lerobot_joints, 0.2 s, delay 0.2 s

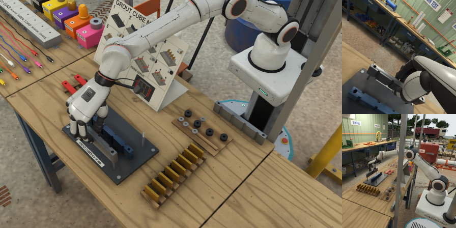R joints 8 51 56 8 41 -39, 899 -62 107, 4 1 -100, 99 14 4, 12, tips 21 51 176, 34 84 178, 9 84 178, -15 60 80, -31 59 72. Torso joints 493. Base. Camera 1143 574 1011, -44 -47 -77, -79 61 7
{"j1.pos": 8.5, "j2.pos": 51.4, "j3.pos": 56.4, "j4.pos": 8.2, "j5.pos": 40.7, "j6.pos": -39.0, "grip.pos": 9, "thumb_x.pos": 21.3, "thumb_y.pos": 50.5, "thumb_z.pos": 176.3, "index_x.pos": 33.9, "index_y.pos": 83.8, "index_z.pos": 178.2, "middle_x.pos": 8.8, "middle_y.pos": 83.9, "middle_z.pos": 178.3, "ring_x.pos": -14.6, "ring_y.pos": 60.1, "ring_z.pos": 79.9, "little_x.pos": -31.3, "little_y.pos": 59.4, "little_z.pos": 72.0, "t1.pos": 492.9, "forward.pos": 0.0, "left.pos": 0.0, "turn_left.pos": 0.0}

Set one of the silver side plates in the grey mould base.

{"j1.pos": 8.5, "j2.pos": 51.8, "j3.pos": 56.8, "j4.pos": 8.8, "j5.pos": 39.9, "j6.pos": -39.2, "grip.pos": 0, "thumb_x.pos": 24.5, "thumb_y.pos": 78.5, "thumb_z.pos": 165.4, "index_x.pos": 31.0, "index_y.pos": 68.4, "index_z.pos": 172.5, "middle_x.pos": 7.9, "middle_y.pos": 69.4, "middle_z.pos": 171.4, "ring_x.pos": -14.9, "ring_y.pos": 60.4, "ring_z.pos": 79.7, "little_x.pos": -30.7, "little_y.pos": 59.4, "little_z.pos": 71.8, "t1.pos": 493.4, "forward.pos": 0.0, "left.pos": 0.0, "turn_left.pos": 0.0}
